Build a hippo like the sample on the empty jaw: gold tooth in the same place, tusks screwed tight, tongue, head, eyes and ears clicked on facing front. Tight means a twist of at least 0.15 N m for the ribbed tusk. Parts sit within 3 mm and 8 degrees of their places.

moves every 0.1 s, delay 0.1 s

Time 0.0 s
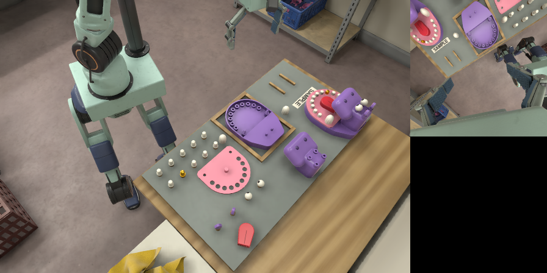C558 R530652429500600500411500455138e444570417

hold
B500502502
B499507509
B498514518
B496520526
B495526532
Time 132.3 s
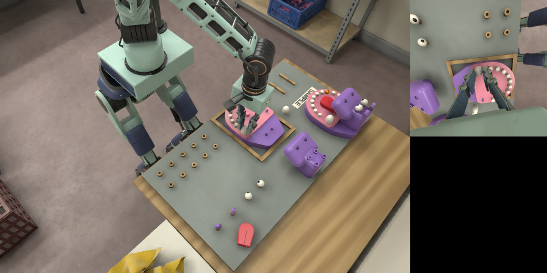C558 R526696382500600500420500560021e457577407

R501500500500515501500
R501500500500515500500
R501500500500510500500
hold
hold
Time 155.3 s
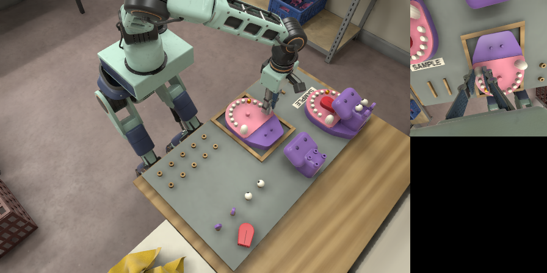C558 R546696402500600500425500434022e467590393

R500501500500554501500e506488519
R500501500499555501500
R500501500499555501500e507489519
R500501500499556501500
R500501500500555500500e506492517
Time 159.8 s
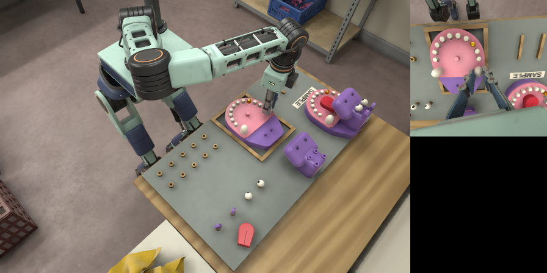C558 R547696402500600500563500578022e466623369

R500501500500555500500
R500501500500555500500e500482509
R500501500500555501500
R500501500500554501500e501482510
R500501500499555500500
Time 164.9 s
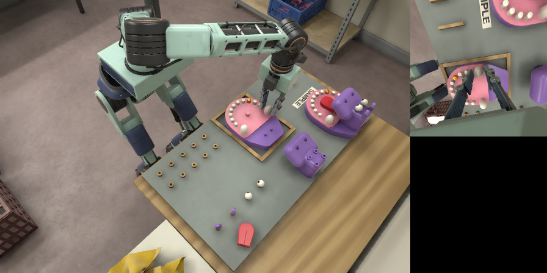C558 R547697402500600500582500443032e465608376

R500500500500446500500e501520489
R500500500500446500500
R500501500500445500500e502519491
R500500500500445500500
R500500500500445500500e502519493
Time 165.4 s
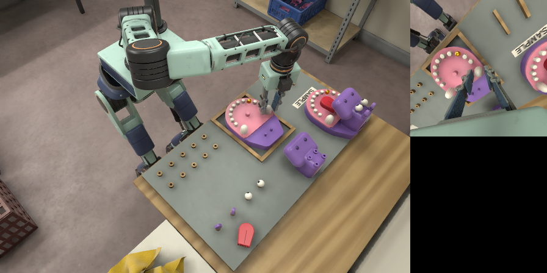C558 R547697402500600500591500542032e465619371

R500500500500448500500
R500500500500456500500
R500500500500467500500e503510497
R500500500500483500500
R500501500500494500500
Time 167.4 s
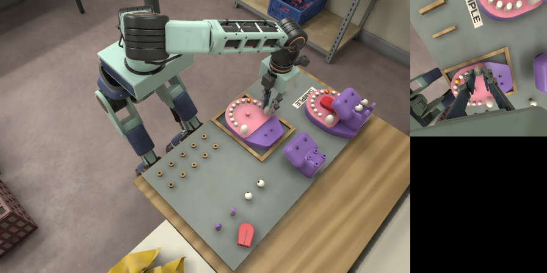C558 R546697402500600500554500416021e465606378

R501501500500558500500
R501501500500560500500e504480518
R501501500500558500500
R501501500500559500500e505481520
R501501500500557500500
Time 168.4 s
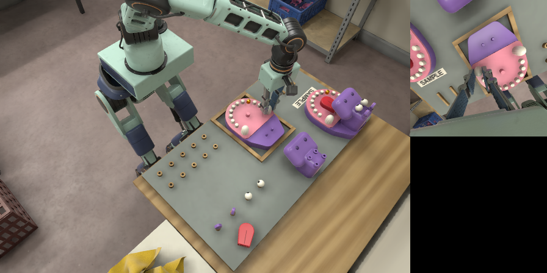C558 R546697402500600500416500446021e468589394

hold
hold
R501500499500505500500
R501500499499512500500
R500500500499515500500
R500500500500515500500
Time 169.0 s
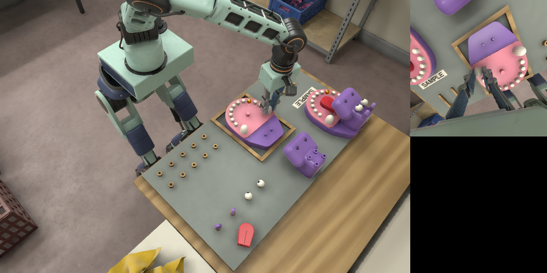C558 R546697402500600500411500455021e468589395

R500500500500510500500
hold
hold
R500500500500501500510
R500500500500501500509
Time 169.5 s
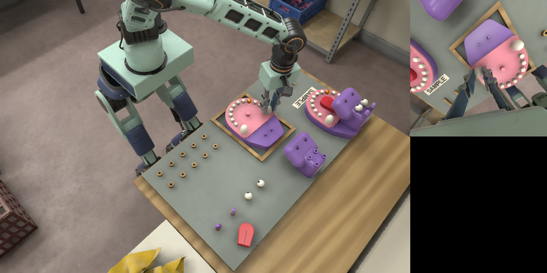C558 R546697402500600500406500465021e468587396

hold
hold
R500499500
R500491498
R499482494500499500500
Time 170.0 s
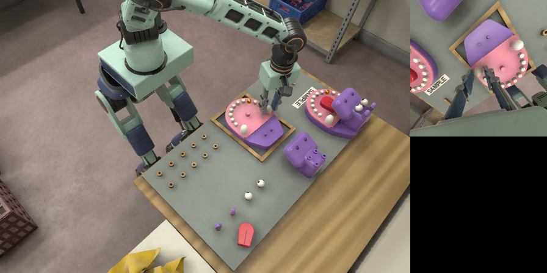C558 R546696402500600500406500466030e468587397

R495480480500494500500
R491482463500490500500e482503488
R489486454500487500500e481508483
R489489451500486500540e483510483
R489491452500486500540e486511483
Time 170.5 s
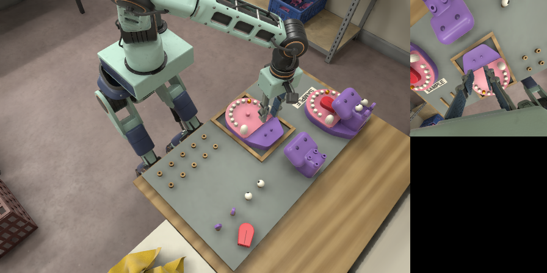C558 R542687385500600500413500451030e461587393

R489492451500487500540e488512484
R489496449500486500534e490515483
R489500449499486500500e492518482
R489505451499486500500
R488508450499486500500
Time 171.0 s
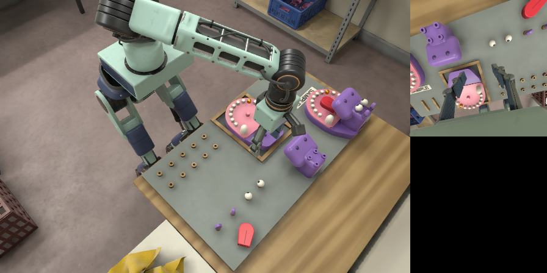C558 R536684358500600500429501430074e454595384

R488511451499486500500
R488512450499486500500e499525482
R490513451499486500500e501527482
R490513451499486500500
R490512452499486500500
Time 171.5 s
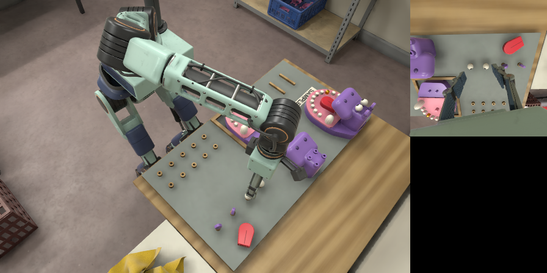C558 R529691331500600501450501414074e453608374

R489512451499486500500
R489513453499487500500
R491513457499488500500
R493515467498491500500
R496516478498494500500
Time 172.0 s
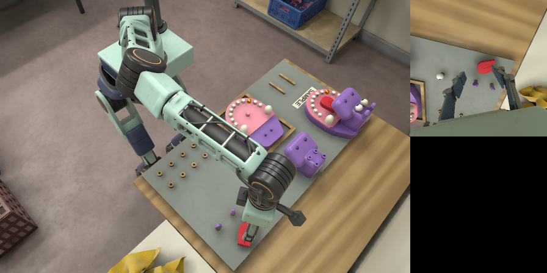C558 R523698307500600501472501404074e460623368

R499511489
R500505496499499500500
hold
R500500500
hold
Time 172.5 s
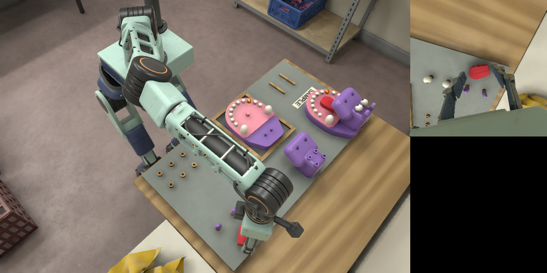C558 R522702303500600500476500403074e462628366

hold
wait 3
R499506501
R497511502e492505497
R495513502
R496510501
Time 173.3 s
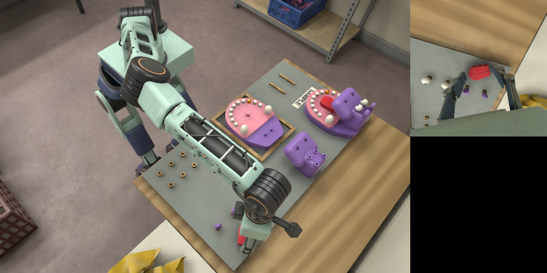C558 R522704303500600500476500403074e461629366

hold
R499502500
hold
R500500500500501500478
hold
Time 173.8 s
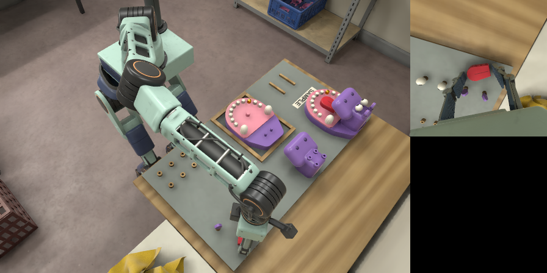C558 R521707303500600500476500403074e459629365

R501500500500500500500
hold
hold
hold
R499495500
R499485500500500500490
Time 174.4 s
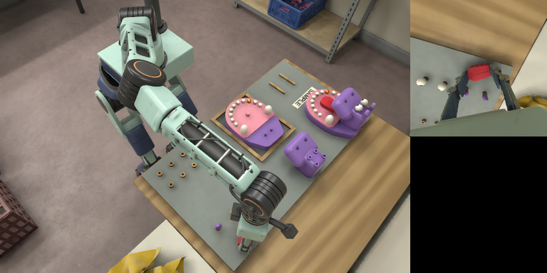C558 R521707303500600500475500403060e459630365

R501476508500497500500
R503473524500493500500
R503478539500489500500
R503486549501486500500e475474508
R504492554501484500500e477478508
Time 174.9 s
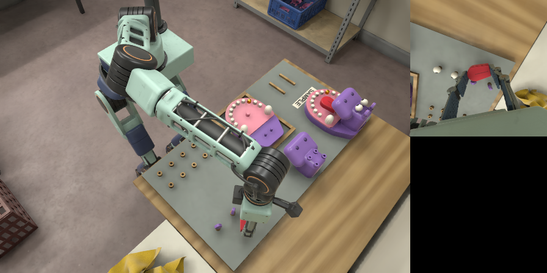C558 R522696313500600499485499401060e454619368

R504494555501483500500e482480509
R504494555502483500500e486482509
R504494555502483501500e489484509
R505494555501483501500e492485509
R505494554501484500500e494486509
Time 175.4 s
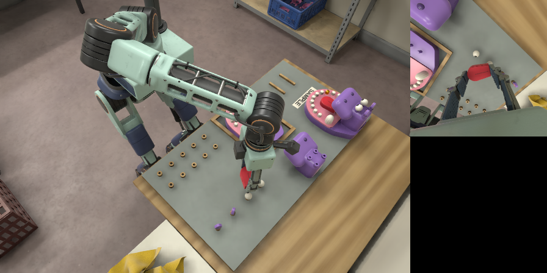C558 R524692342500600499516499401060e444607374

R505494556501484500500e496487509
R504495555501484500500
R505497556501483500500
R505499555502483500500
R505500556502483501500e507495504
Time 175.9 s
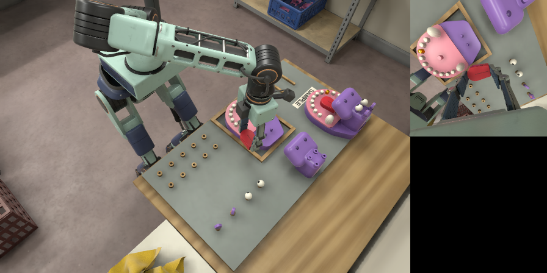C558 R527690372500600499545499411060e442600379

R505500552501484500500e510497503
R504505544501487500500e511499501
R503513531501491500500e511502498
R502516518501495500500e509505497
R501510507
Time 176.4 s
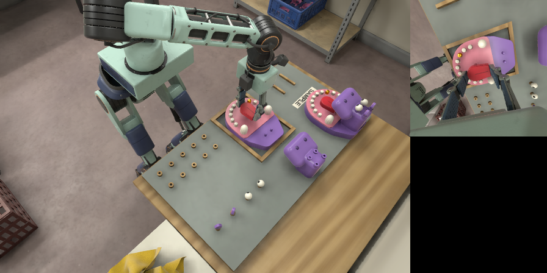C558 R529692397500600499567500426060e447598381

R500504501
hold
hold
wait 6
R500501500
R500502500
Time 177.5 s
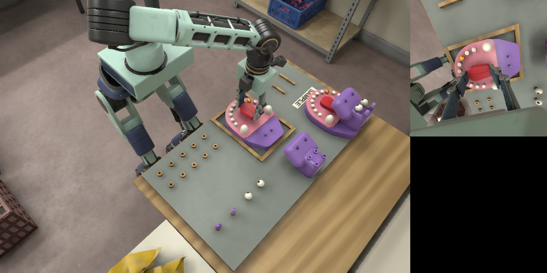C558 R530695399500600500568500426060e448599380

R500504500
R500505500
R500504500
hold
hold
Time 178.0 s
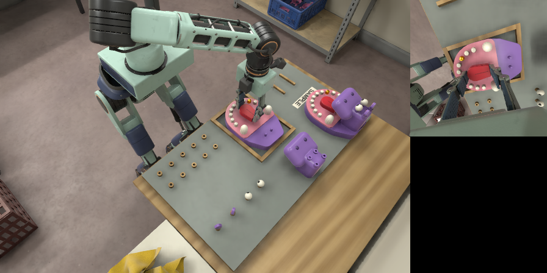C558 R530697399500600500568500426060e449599380

hold
R500504500
R500508500
R500510500
R500509500
R500510499
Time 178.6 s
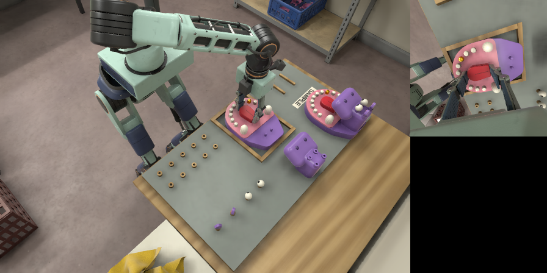C558 R530699399500600500568500427060e449600380

hold
hold
R500504499
R500501499500500500510
R500500500500500500505
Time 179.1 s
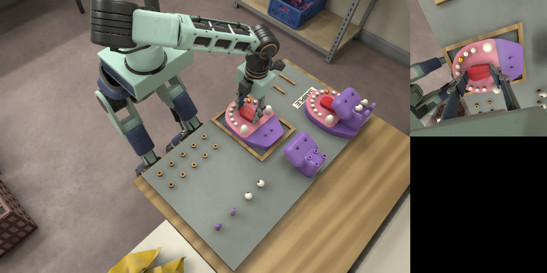C558 R530699399500600500568500427060e449600380

hold
R500499500
R500497499
R500489499
R503480497500497500500e497498501
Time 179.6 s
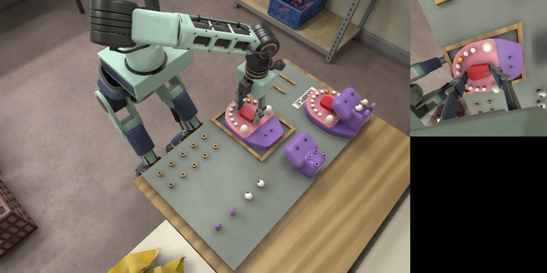C558 R530698399500600500568500427065e449599380

R513476487500486500500e504506495
R525478475500474500500e514516489
R534481467500465500500e523523486
R536486464500462500507e528525487
R538490461499461500500e532527489
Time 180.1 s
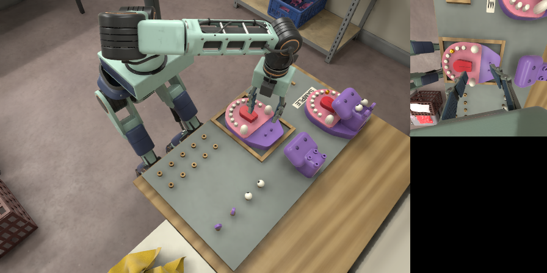C558 R541686387500600501592500461065e453604376

R538495462499461500500e534526493
R538498462499461499500e536524497
R539499462499461499500e538523501
R538500462499462499500e541525504
R538501462499462499500
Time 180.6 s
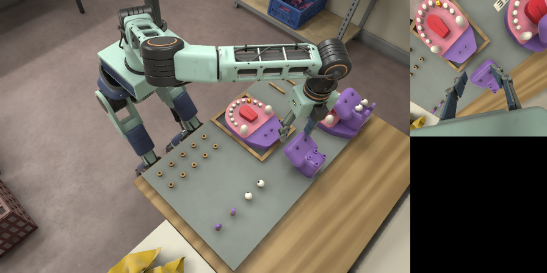C558 R561684366499600501594500533072e472619373

R533503467498468499500
R525504475498475499500
R514504486498486499500
R505504495
R501502499
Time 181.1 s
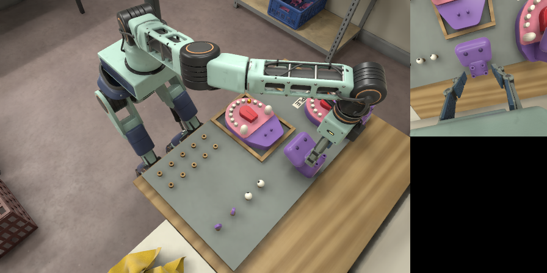C558 R574686353499600501571500570072e492628379

hold
hold
hold
hold
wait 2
R501507500
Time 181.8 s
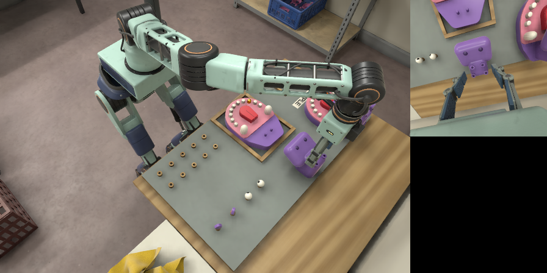C558 R574686353500600500571500570072e491628379

R501514500
R500519500
R500520500
R501518500
R501514499e498509497
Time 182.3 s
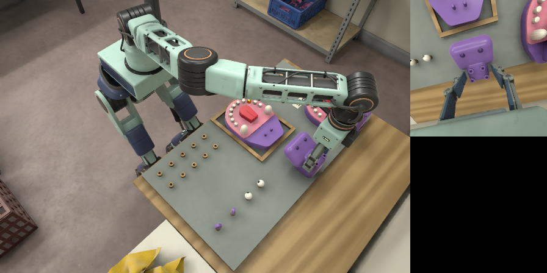C558 R574694353500600500571500570072e491631377

R500507499e498508497
Re498502499
hold
R500500501500500500475
hold
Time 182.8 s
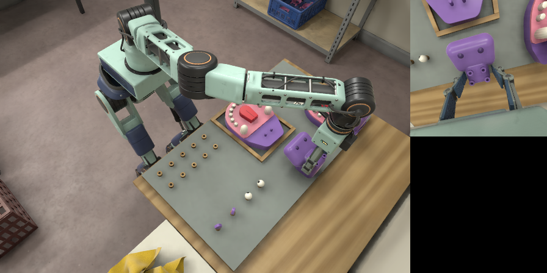C558 R574697353500600500571500570072e490633376

hold
hold
hold
hold
R500498500
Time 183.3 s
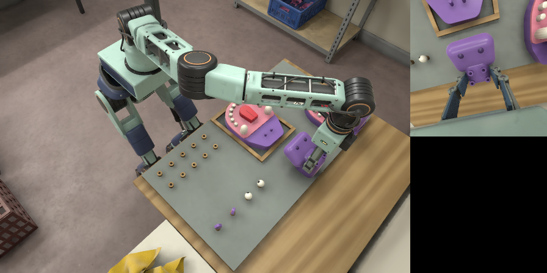C558 R574697353500600500571500570057e490633376

R500490501
R497480503
R486476513
R474478524500501500500e467482488
R465482531500502500500e459482486
